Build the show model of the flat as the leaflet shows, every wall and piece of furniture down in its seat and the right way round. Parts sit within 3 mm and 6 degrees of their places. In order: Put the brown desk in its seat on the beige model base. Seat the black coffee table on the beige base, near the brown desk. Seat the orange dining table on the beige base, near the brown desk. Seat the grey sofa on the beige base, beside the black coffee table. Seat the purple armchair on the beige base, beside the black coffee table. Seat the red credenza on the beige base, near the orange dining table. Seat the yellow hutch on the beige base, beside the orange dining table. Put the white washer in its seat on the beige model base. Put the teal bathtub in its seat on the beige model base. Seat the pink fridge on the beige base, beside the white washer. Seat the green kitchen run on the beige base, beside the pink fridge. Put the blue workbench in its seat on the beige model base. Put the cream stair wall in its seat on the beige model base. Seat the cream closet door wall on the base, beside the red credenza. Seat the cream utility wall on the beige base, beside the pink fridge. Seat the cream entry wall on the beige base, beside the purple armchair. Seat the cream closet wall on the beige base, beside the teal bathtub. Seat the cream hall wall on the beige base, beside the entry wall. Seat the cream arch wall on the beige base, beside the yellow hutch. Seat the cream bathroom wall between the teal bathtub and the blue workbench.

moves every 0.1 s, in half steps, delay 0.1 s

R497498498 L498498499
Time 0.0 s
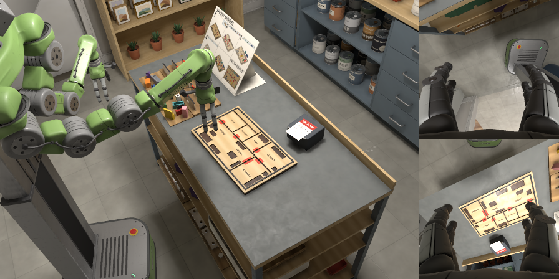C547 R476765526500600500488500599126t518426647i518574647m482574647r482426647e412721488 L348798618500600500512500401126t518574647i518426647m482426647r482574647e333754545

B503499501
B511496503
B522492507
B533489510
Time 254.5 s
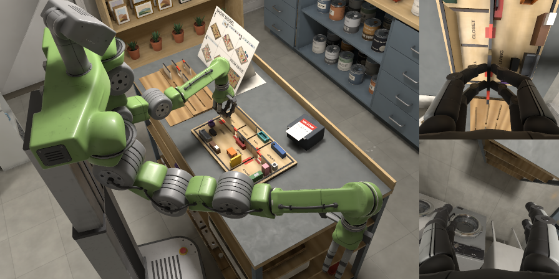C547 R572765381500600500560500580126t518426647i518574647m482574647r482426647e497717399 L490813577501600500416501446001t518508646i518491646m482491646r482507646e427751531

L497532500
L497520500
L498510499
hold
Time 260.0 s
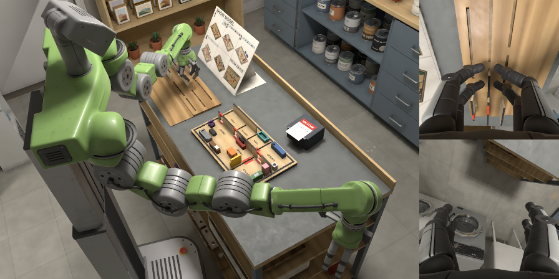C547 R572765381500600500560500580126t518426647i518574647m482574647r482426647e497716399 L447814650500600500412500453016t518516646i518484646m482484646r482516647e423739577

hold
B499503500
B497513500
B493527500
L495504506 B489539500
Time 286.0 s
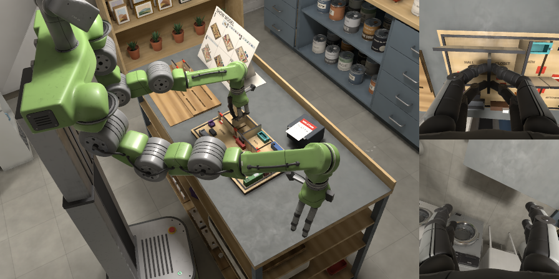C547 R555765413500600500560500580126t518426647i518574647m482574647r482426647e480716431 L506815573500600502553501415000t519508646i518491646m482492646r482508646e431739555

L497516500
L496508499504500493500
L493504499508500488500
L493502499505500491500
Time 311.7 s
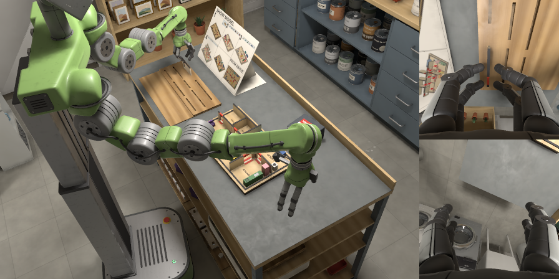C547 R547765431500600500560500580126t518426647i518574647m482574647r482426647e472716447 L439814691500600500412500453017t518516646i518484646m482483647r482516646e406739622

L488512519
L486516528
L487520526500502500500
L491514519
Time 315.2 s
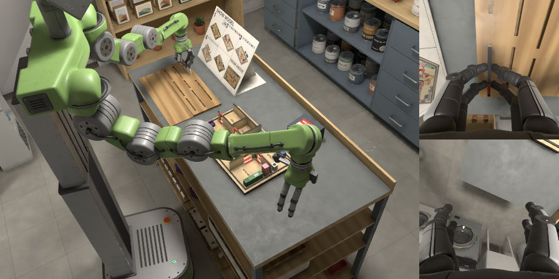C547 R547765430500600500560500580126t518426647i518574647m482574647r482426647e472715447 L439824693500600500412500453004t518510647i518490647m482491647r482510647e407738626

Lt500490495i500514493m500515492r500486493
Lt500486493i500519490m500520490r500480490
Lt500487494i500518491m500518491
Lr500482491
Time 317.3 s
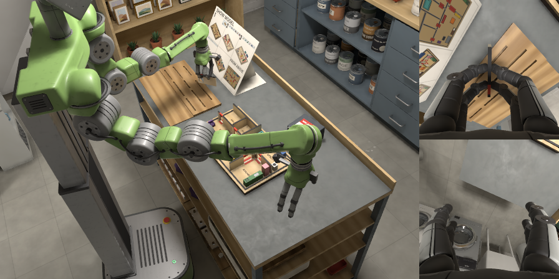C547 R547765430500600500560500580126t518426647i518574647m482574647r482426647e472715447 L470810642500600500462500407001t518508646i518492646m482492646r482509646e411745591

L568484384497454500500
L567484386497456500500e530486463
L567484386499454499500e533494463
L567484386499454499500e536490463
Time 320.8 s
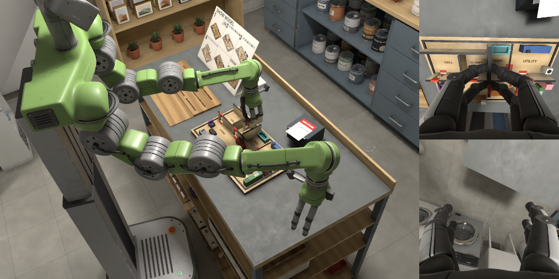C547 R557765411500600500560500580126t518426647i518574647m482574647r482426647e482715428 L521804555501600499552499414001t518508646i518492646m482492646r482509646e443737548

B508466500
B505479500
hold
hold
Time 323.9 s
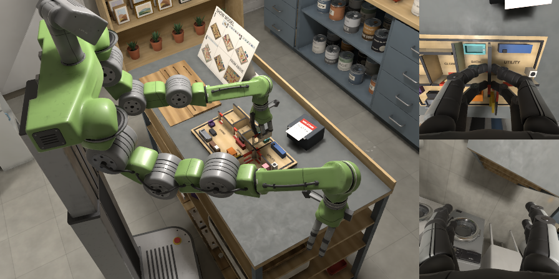C547 R564765397500600500560500580126t518426647i518574647m482574647r482426647e489715415 L528812542501600499552499414001t518508646i518492646m482492646r482509646e450740534

L496534502
L496524502
L497514500501500499500
L496508499504500496500
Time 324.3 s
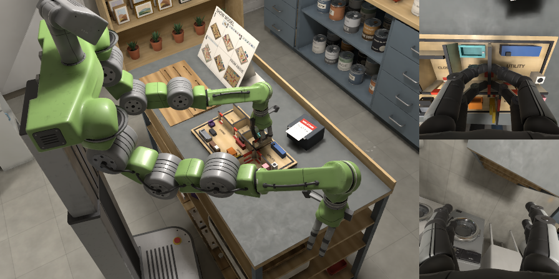C547 R564765397500600500560500580126t518426647i518574647m482574647r482426647e489715415 L528819542501600500552499414001t518508646i518492646m482492646r482509646e451743534

L493504499505500491500
L494504500
L496504502
L499504501i500518491m500517492r500483492
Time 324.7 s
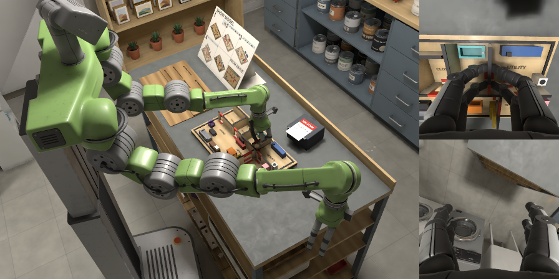C547 R564765397500600500560500580126t518426647i518574647m482574647r482426647e489716415 L527821542505600502552499414001t518508646i518492646m482492646r482509646e448745533

L497504503
L494504500
L493502499
L496502499499500501500
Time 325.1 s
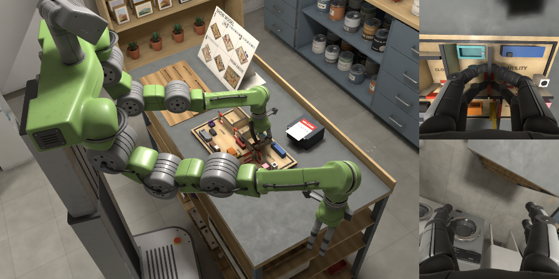C547 R564765398500600500560500580126t518426647i518574647m482574647r482426647e489715415 L527822542505600502552499414001t518508646i518492646m482492646r482509646e448746533

L499502501496500504500
L499504504496500504500
L500506506497500503500
L500504503
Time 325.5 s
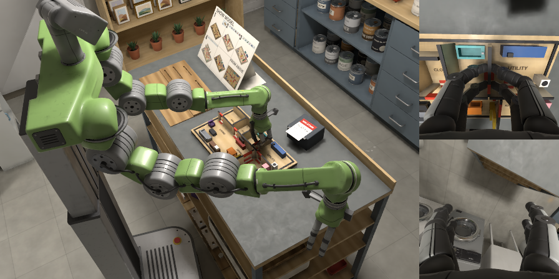C547 R564765397500600500560500580126t518426647i518574647m482574647r482426647e489716415 L527823542502600500552499414001t518508646i518492646m482492646r482509646e450745534

L497500500499500501500
hold
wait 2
L496502502t500494497i500509496m500509496r500491496
Lt500499500i500501500m500501500r500499500e504508501
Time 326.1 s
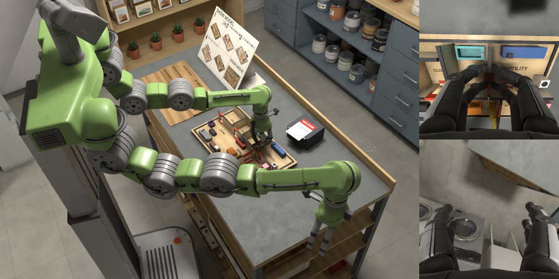C547 R564765397500600500560500580126t518426647i518574647m482574647r482426647e489715415 L528823542501600499552499414001t518508646i518492646m482492646r482509646e451744534

Lt500501500i500499500m500499500r500501500
Lt500502500i500499500m500499500r500501500
L499500501t500502500i500498500m500498500r500502500
L499494501t500502500i500498500m500498500r500502500
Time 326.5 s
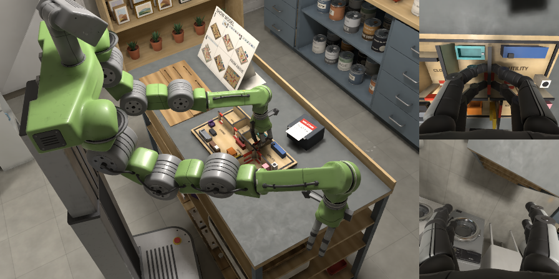C547 R564765397500600500560500580126t518426647i518574647m482574647r482426647e489716415 L528823542501600500552499414005t518510646i518490646m482490646r482511646e451745534

L497482500500502500500t500508500i500491500m500490500r500509500
L496468499500504500500t500514500i500486500m500485500r500514500
L495450493500514500500t500518500i500482500m500482500r500518500
L495438485500526500500t500518500i500481500m500481500r500519500
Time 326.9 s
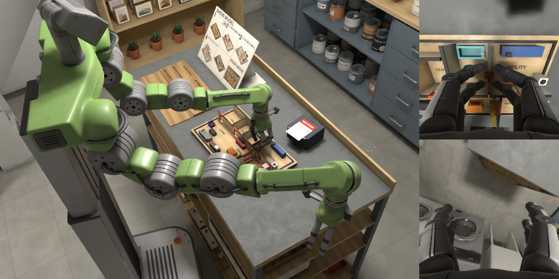C547 R564765397500600500560500580126t518426647i518574647m482574647r482426647e489716415 L528820542501600500551499414021t518519646i518482646m482482646r482519646e451744534

L496440475500544500500t500518500i500481500m500481500r500519500
L495452466500560500500t500518500i500481500m500481500r500519500
L493462456501574501500t500517500i500481500m500481500r500519500
L494462452501582501500t500517500i500481500m500482500r500518500
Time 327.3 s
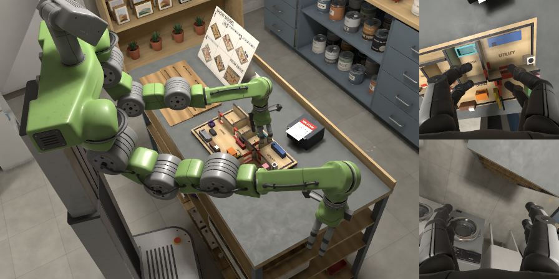C547 R564765397500600500560500580126t518426647i518574647m482574647r482426647e489716415 L527808537501600499522499403068t518543646i518459647m482459647r482542646e449741532

L493464451500584503500t500516500i500482500m500482500r500518500
L492464452499584501500t500516501i500482500m500482500r500518500
L493464454499580501500t500516500i500485500m500485500r500515500
L493468459500576500500
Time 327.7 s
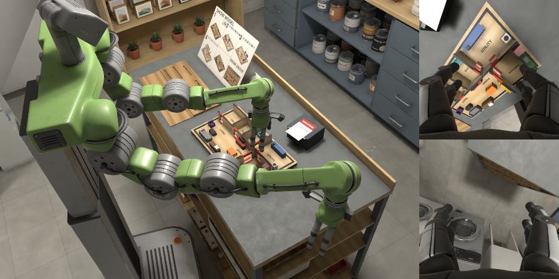C547 R564765397500600500560500580126t518426647i518574647m482574647r482426647e489716415 L526801526500600500462500407114t518565647i518435647m482435647r482566647e448739527

L494474465500564500500t500504499
L494478471500552500500t500499500
L496482480500538500500t500499500
L496488486500526500500
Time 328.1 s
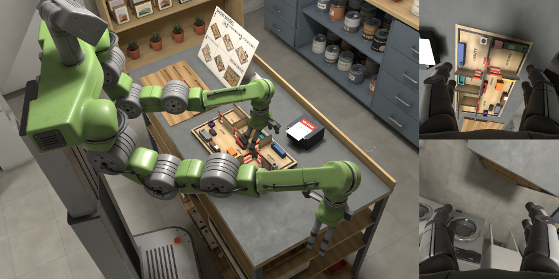C547 R564765397500600500560500580126t518426647i518574647m482574647r482426647e489716415 L526795518500600500423500436126t518574647i518426647m482426647r482574647e448738524

L497492492499514501500
L497496497499506501500
L497498500500502500500
hold
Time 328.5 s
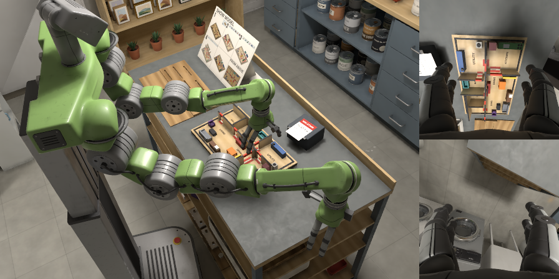C547 R564765397500600500560500580126t518426647i518574647m482574647r482426647e489716415 L526793515500600500415500447126t518574647i518426647m482426647r482574647e449737523

hold
hold
hold
hold
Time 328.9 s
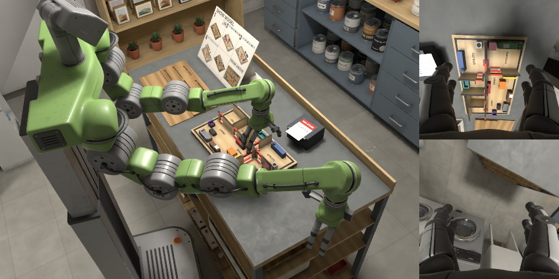C547 R564765397500600500560500580126t518426647i518574647m482574647r482426647e489716415 L526793515500600500415500447126t518574647i518426647m482426647r482574647e448738523

hold
hold
hold
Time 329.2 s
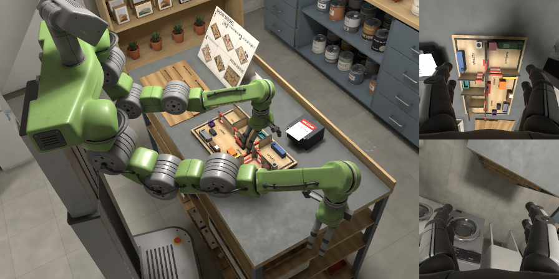C547 R564765397500600500560500580126t518426647i518574647m482574647r482426647e489716415 L526793515500600500415500447126t518574647i518426647m482426647r482574647e448738523

L496498502
done
